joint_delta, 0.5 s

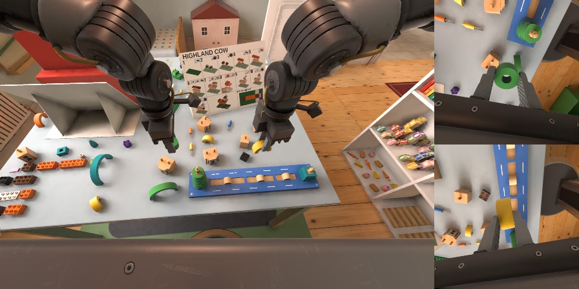R joints 119 21 -107 130 -67 16 96, 401 -138 231, 0 0 -100, -98 -20 0, 24. L joints 118 20 -106 129 -69 17 -64, 402 133 232, 0 0 -100, -99 -13 0, 37. Torso joints 678. Base. Head 0 55. Camera 123 -1 622, 57 0 -82, 0 -100 0

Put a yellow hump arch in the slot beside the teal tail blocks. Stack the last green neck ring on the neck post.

R500497501498500501501476 L500503500504500499501463 B500500462
